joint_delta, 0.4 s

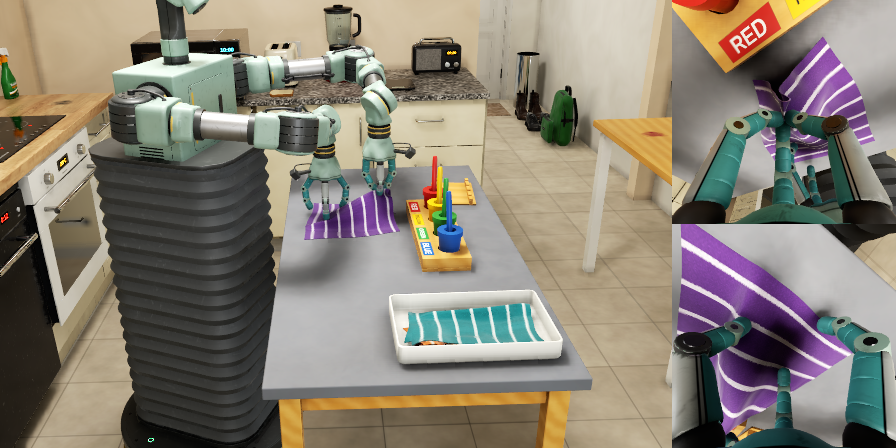R joints 86 -11 -102 95 -124 95 146, 344 154 33, 0 0 -100, -38 92 0, 84, tips 0 -50 147, 43 25 147, -43 25 147. L joints 93 41 -101 107 -120 97 -32, 481 200 84, 0 0 -100, 38 -93 0, 0, tips 0 9 144, 6 -4 144, -4 -4 143. Torso joints 393. Base. Camera 1014 -1405 739, -35 84 -41, 93 37 -3

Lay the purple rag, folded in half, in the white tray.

R484492488472493488489501t500500500i500500500m500500500 L500500500500500500500531t500474482i471518472m528518472
